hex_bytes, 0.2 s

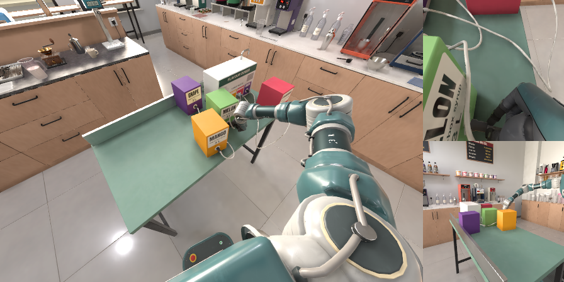R 124 631 601, -54 79 29, 84 47 28, 0, tips 12 39 123, 16 55 125, 7 44 63, -10 41 56, -22 41 51. Base. Camera 690, 0 79 61, 100 0 0

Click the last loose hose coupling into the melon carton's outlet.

802800804800800800FFF8108497C98157BC7C1800800800800800800800800800800800800
